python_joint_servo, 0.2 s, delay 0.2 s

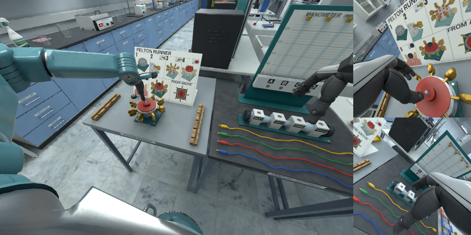R joints 105 53 -73 117 72 -92 60, 497 -222 1147, 0 0 -100, 100 0 0, 96, tips 15 -12 123, 21 106 124, 4 106 125. L joints 113 58 -116 105 57 -72 97, 554 361 992, 5 -6 -100, -76 -65 0, 46, tips 15 -16 124, 21 -77 125, 4 -77 125. Torso joints 312. Base. Camera 141 26 1367, 64 23 -74, 34 -94 0
right.servo_j([1.824, 0.930, -1.266, 2.037, 1.251, -1.601, 1.056])
right.gripper.move(0.096)
right.move_thumb(0.015, -0.012, 0.123)
right.move_index(0.021, 0.106, 0.124)
right.move_middle(0.004, 0.106, 0.125)
left.servo_j([1.977, 1.015, -2.028, 1.827, 0.992, -1.263, 1.696])
left.gripper.move(0.046)
left.move_thumb(0.015, -0.016, 0.124)
left.move_index(0.021, -0.077, 0.125)
left.move_middle(0.004, -0.077, 0.125)
torso.move(0.312)
base.move(0.000, 0.000, 0.000)

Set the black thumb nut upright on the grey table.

left.servo_j([1.905, 1.180, -1.970, 1.719, 0.931, -1.044, 1.768])
left.move_middle(0.004, -0.076, 0.125)
